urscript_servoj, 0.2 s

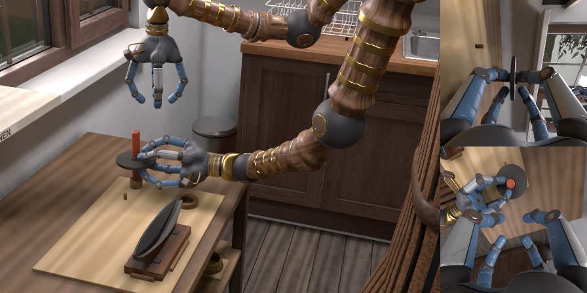R joints 26 32 -53 90 26 -108 97, 686 -129 252, 0 1 -100, 41 -91 -1, 59, tips 0 -40 179, 40 0 178, 0 39 179, -39 0 178. L joints -36 10 -11 48 -109 -55 -7, 681 -42 96, 99 8 -6, -1 71 71, 37, tips 0 27 179, 29 0 179, 0 -29 179, -29 0 180. Torso joints 571. Base. Camera 132 1279 821, 23 -88 -43, -96 -27 5
servoj([0.4488, 0.5568, -0.9189, 1.5640, 0.4616, -1.8853, 1.6881]) # right
rq_move(178) # right
set_thumb([0.000, -0.040, 0.179]) # right
set_index([0.040, 0.000, 0.178]) # right
set_middle([0.000, 0.039, 0.179]) # right
set_ring([-0.039, 0.000, 0.178]) # right
servoj([-0.6229, 0.1698, -0.1955, 0.8309, -1.9029, -0.9614, -0.1148]) # left
rq_move(207) # left
set_thumb([0.000, 0.027, 0.179]) # left
set_index([0.029, 0.000, 0.179]) # left
set_middle([0.000, -0.029, 0.179]) # left
set_ring([-0.029, 0.000, 0.180]) # left
set_torso([0.571])
set_base([0.000, 0.000, 0.0000])

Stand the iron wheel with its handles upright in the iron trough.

set_thumb([0.000, -0.039, 0.179]) # right
set_index([0.040, 0.000, 0.179]) # right
set_middle([0.000, 0.039, 0.178]) # right
set_ring([-0.040, 0.000, 0.179]) # right
rq_move(210) # left
set_thumb([0.000, 0.026, 0.179]) # left
set_index([0.028, 0.000, 0.179]) # left
set_middle([0.000, -0.028, 0.178]) # left
set_ring([-0.026, 0.000, 0.179]) # left
set_base([0.000, 0.000, -0.0003])
